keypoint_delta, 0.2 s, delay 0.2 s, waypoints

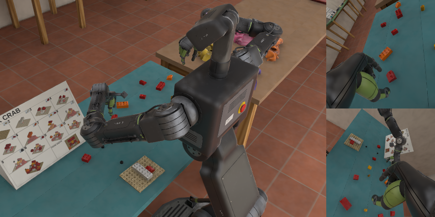R 150 828 1314, 0 100 1, -81 0 -58, 25, tips 15 19 124, 15 75 125, 7 44 74, -10 40 66, -21 39 59. L -215 1071 1226, 1 100 0, -10 0 -99, 29, tips 15 -16 124, 15 -77 125, 6 -43 74, -10 -40 66, -22 -39 60. Base. Camera 1164, 2 65 76, 100 -4 0

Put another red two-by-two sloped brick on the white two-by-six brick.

R500500499503499504496499498t500499500i500500500m500500500r500500500l500500500 L505523523498501496498500505t500500500i500499500m500500500r500501500l500500500 B500500500
